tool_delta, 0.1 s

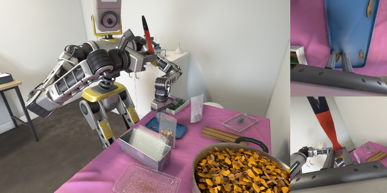R 15 124 620, 71 7 71, 67 25 -70, 25. L 71 503 771, 0 100 0, -76 0 -65, 20. Base. Camera 520, -1 42 91, 100 4 0

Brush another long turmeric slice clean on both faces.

R500500500500500500490 L493501500500500500500 B500500500
